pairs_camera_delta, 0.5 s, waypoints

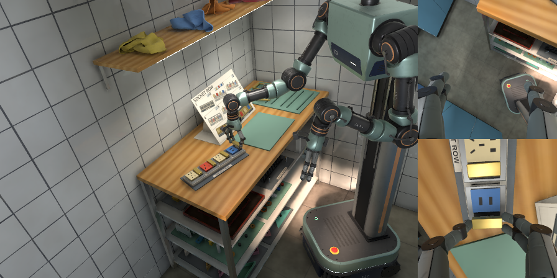R 143 16 1622, 15 81 56, -62 -36 70, 50, tips 0 -34 146, 12 33 146, -12 33 147. L 365 100 1177, -14 84 52, 23 -49 84, 126, tips 0 75 145, 12 -74 147, -12 -74 147. Base. Camera 1011, -15 -82 -56

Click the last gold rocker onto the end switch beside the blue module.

R: position x=+3 y=+12 z=+8 rotation rx=+0.0 ry=+0.0 rz=+0.0 grip=-15 thumb thumb_x=+0 thumb_y=+7 thumb_z=-1 index index_x=+0 index_y=-5 index_z=-1 middle middle_x=+0 middle_y=-5 middle_z=-1 | L: position x=+0 y=+0 z=+0 | base forward=+0 left=+0 turn_left=+0.0
